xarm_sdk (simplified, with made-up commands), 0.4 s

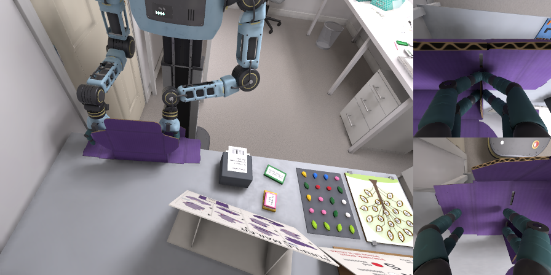R 378 -253 814, 17 1 -98, -6 100 0, 69, tips 19 -42 131, 19 43 131, -19 45 131, -19 -43 131. L 367 8 805, 49 3 -87, -6 100 0, 0, tips 18 4 129, 19 -5 129, -19 -7 130, -19 6 130. Base. Camera 860 129 1582, -59 4 -81, -8 99 10
right.set_servo_cartesian([377.8, -253.3, 814.3, -179.9, 10.1, -176.8])
right.set_gripper_position(528)
right.move_thumb(18.9, -42.5, 131.3)
right.move_index(18.6, 43.1, 131.0)
right.move_middle(-18.6, 45.1, 130.9)
right.move_ring(-18.6, -42.6, 131.1)
left.set_servo_cartesian([367.1, 8.2, 805.0, -180.0, 29.1, -176.6])
left.set_gripper_position(0)
left.move_thumb(18.2, 4.4, 129.5)
left.move_index(18.6, -5.3, 128.6)
left.move_middle(-18.6, -6.9, 130.0)
left.move_ring(-18.6, 5.6, 130.3)
base.move(0.0, 0.0, 0.0)

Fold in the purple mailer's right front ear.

right.set_servo_cartesian([344.0, -324.6, 823.7, -179.9, 10.1, -176.8])
right.set_gripper_position(531)
right.move_thumb(18.9, -42.6, 131.3)
right.move_index(18.6, 43.4, 131.0)
right.move_middle(-18.6, 43.3, 131.1)
left.set_servo_cartesian([367.4, 9.9, 796.1, -180.4, 29.0, -177.0])
left.move_thumb(18.2, -15.8, 117.9)
left.move_index(18.6, 22.4, 109.7)
left.move_middle(-18.6, 24.0, 108.6)
left.move_ring(-18.6, -26.3, 108.0)
